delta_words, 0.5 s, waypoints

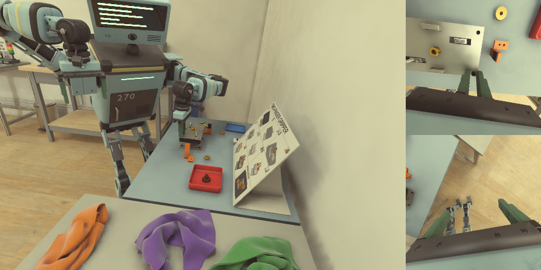R -395 238 720, 0 100 0, -79 0 -61, 110. L -70 439 885, 0 100 0, -25 0 -97, 15. Base. Camera 531, 3 45 89, 100 -7 0

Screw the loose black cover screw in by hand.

R right 0 L right 0 ccw 31 close 12 B500500500
